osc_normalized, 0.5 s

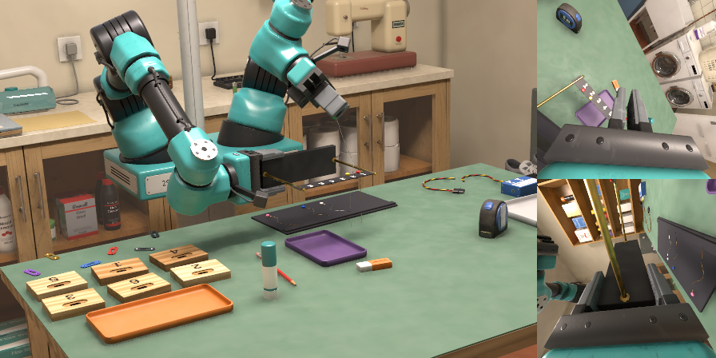R 699 -140 931, -7 100 -1, 0 -1 -100, 60. L 811 -60 1065, 79 26 -56, 57 -65 50, 7. Camera 2222 -937 1401, -86 44 -27, 47 88 -5

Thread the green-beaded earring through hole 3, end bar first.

[0.000, 0.000, 0.000, 0.000, 0.000, 0.000, -0.06, 0.000, 0.000, 0.000, 0.000, 0.000, 0.000, 0.90]
